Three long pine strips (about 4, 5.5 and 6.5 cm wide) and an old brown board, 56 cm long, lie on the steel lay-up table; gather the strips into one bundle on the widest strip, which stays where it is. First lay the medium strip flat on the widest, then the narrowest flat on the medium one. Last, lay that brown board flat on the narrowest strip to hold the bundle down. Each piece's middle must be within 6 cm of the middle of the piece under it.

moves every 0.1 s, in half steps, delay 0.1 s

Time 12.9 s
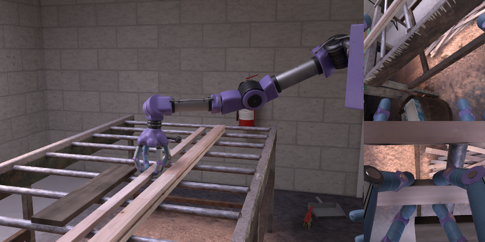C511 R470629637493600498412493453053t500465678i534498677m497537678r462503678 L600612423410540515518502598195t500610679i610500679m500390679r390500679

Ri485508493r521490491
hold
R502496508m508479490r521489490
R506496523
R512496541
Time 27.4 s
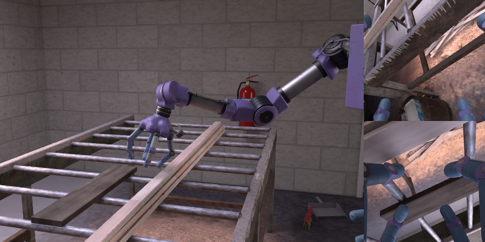C511 R467608604464593489407463492089t500446678i555500679m500554679r446500679 L600612423410540516518502598195t500610679i610500679m500390679r390500679

R479500565481524519500
R482504565481522519500
R482508565481522519500
R481512566479522518500
R480516568478522516500
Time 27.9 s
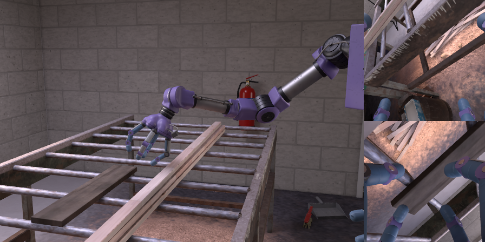C511 R461609621447583484416449519089t500446678i555500679m500554679r446500679 L600612423410540516518502598195t500610679i610500679m500390679r390500679

R480520568478520516500
R479524570478520516500
R477526573476518515500
R476526578476518515500
R479522574481514514500
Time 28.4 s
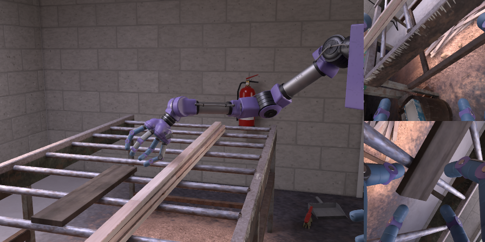C511 R455614639433571479429446544089t500446678i555500679m500554679r446500679 L600612423410540516518502598195t500610679i610500679m500390679r390500679

R484518559486510510500
R489512536491506506500
hold
hold
hold
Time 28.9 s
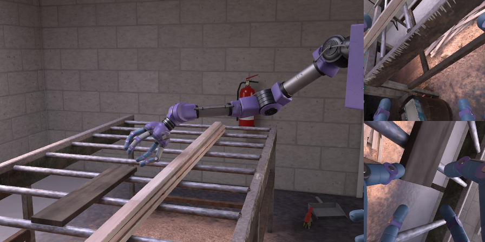C511 R452617650427564477436446554089t500446678i555500679m500554679r446500679 L600612423410540515518502598195t500610679i610500679m500390679r390500679

R497518498
R492534497
R486546496
R482546495
R478542493
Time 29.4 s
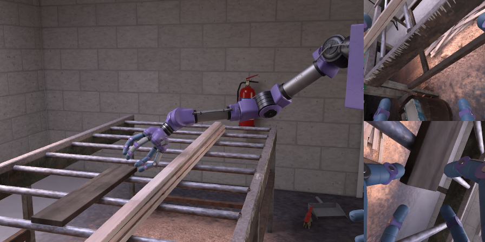C511 R449624649427564477435446554089t500446678i555500679m500554679r446500679 L600612423410540515518502598195t500610679i610500679m500390679r390500679

R477532492t500505500i494500500m500494500r505500500
R477522492t500511500i488500500m500488500r512500500
R478516493t500511500i488500500m500488500
R488508497t500511500i488500500m500488500r512500500
R497504498t500511500i488500500m500488500r512500500
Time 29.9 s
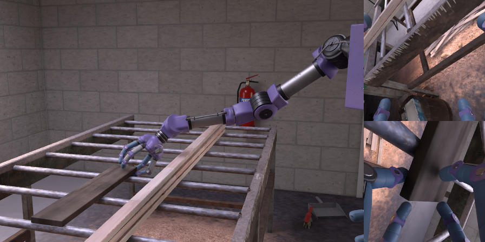C511 R444631647427564477435446554067t500456678i544500679m500543679r456500679 L600612423410540515518502598195t500610679i610500679m500390679r390500679

Rt500498500i488500500m500488500r512500500
Ri501500500m500501500r512500500
Rt500507497i492499496m499492496r504500497
Rm499493496r502500497
Ri492499497m499492497
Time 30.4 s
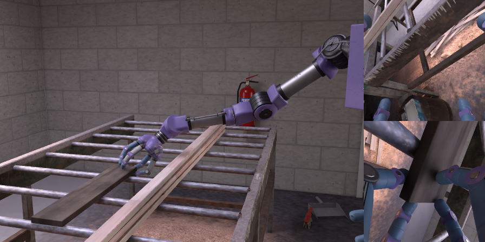C511 R443631647426564477436445554058t500459678i537501678m501537679r471500677 L600612423410540515518502598195t500610679i610500679m500390679r390500679

Rt500508498i492498497m499492497r501500499
Rt500508498i492498497m498491497r502500499
Rt500508497i491498496m498490496r503500498
Rt500509497i490497496m498489496r504500498
Ri489497496m498488495
Rt500510496i489497496m498488495r504500499
Rt500511496i488497495m497488495r504500498
Ri487497495m497488495r505500498
Rt500512495i486497494m497487494r506500497
R500502500t500512495i486496494m497486494r507500497
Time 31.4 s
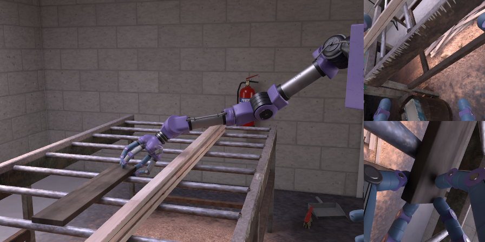C511 R444631647426563477436444554049t500463678i532504676m503531676r474501674 L600612423410540515518502598195t500610679i610500679m500390679r390500679

R506500506t500513495i486496494m496486494r508499496
R517494514499498494500
R530488524499494494500
R542484534500490496500
R548480540499488497500t500511495i492494497m496493497r508499496
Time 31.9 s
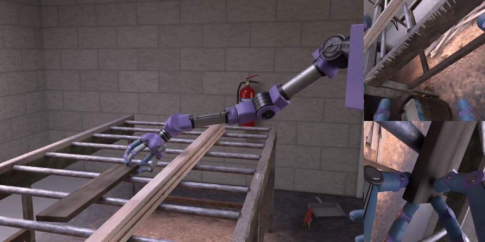C511 R448629650427563476435445552039t500466678i526505674m503525674r475501674 L600612423410540516518502598195t500610679i610500679m500390679r390500679

R548476543499486497500
R544478550499484497500t500508496m498498499r508500496
R538484560499482497500
R534490569499484497500i493495496m498496498r505501497
R528492575498486499500
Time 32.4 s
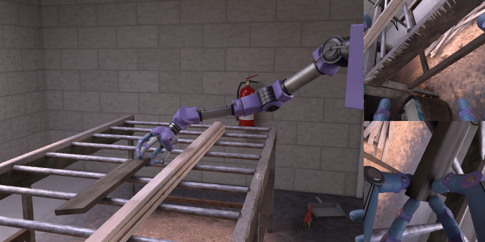C511 R459625663430564467429445544033t500469676i525505674m502521672r477499673 L600612423410540516518502598195t500610679i610500679m500390679r390500679

R524494577498488499500
R523496579
R523498579
R525498580i494495498r505501498
R524498577t500509497i492496498m499495499r507501498
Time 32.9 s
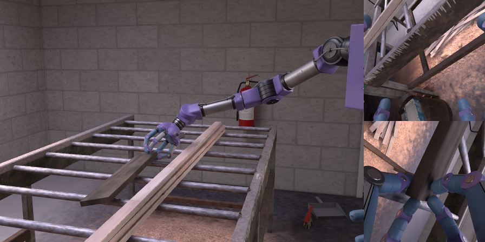C511 R465624684433564463426446540031t500469676i523504672m501519671r478499672 L600612423410540516518502598195t500610679i610500679m500390679r390500679

R524498577
R522506569t500510496i492496497r508501497
R517518559t500511496i492495497m500496499r509500497
R513530539t500512495m499495498
R509536520i491495497
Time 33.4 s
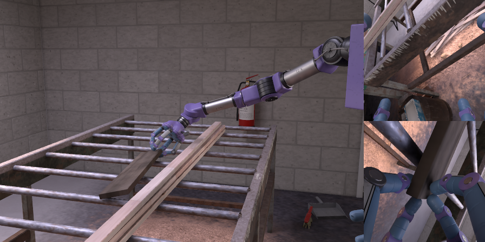C511 R470626701432563462427445540029t500469678i521505673m503517672r481500673 L600612423410540515518502598195t500610679i610500679m500390679r390500679

R507532507t500510495i494496498m496499500r502500499
R504524500t500498498i509496502m496514505r485500504
Rt500484499i526496504m493531507r467500507
R502510497t500480500i532493505m492535508r464500507
Rt500482500i528495503m495529504r475500503
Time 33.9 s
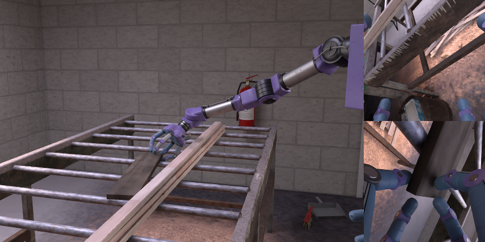C511 R471631703432563462427445540060t500457678i537504677m502536677r464500677 L600612423410540515518502598195t500610679i610500679m500390679r390500679

Rt500492500i513497501m499513501
Ri504499500m500504500
hold
Ri499500500
hold
hold
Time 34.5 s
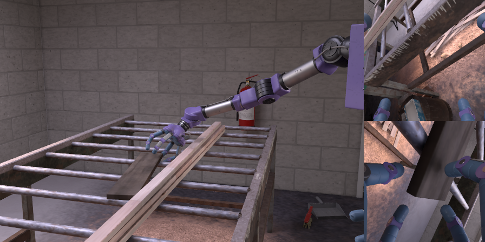C511 R471631703433564462426446540091t500445679i555500679m500555679r446500679 L600612423410540515518502598195t500610679i610500679m500390679r390500679

hold
R512488508
R526476512
R523462501502504494500
R510454480500508488500
R501450465500512486500
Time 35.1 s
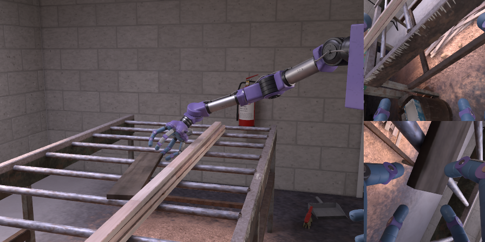C511 R475625703434566465425448541091t500445679i555500679m500555679r446500679 L600612423410540516518502598195t500610679i610500679m500390679r390500679

R492454457502514482500
R479458451501516479500
R471466448502520478500t500488500i512500500m500512500r487500500
R473476442502522478500t500476500i524500500m500524500r475500500
R477486435502524478500t500467500i534500500m500534500r466500500
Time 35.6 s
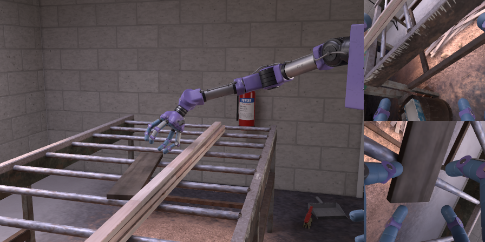C511 R471615691442578475424460552103t500438679i561500679m500561679r439500679 L600612423410540515518502598195t500610679i610500679m500390679r390500679

R479492432505526477500t500465500i538500500m500537500r463500500
R482496429508528477500t500472500i530500500m500530499r470500500
R485500424507530478500i521500499m500520499r479500499
R485500419507530478500t500492500m500510499
R486502415509528479500t500494500
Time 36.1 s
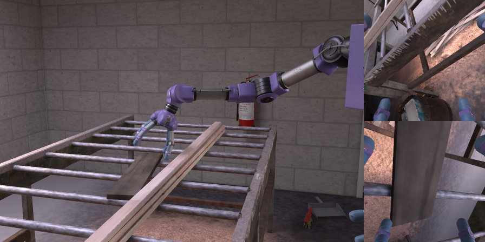C511 R467614673455589492432472568195t500394679i608500679m500608679r392500679 L600612423410540515518502598195t500610679i610500679m500390679r390500679

R485502416509524482500
R489502431506518487500t500500499
R494502453503512492500t500502500
R498502477502506497500t500501500
hold
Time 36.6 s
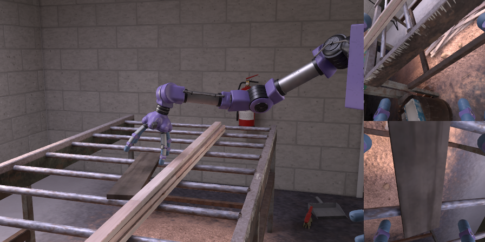C511 R465614657466594503442476578196t500390679i610500679m500610679r390500679 L600612423410540515518502598195t500610679i610500679m500390679r390500679

hold
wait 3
R499502502
hold
hold
hold
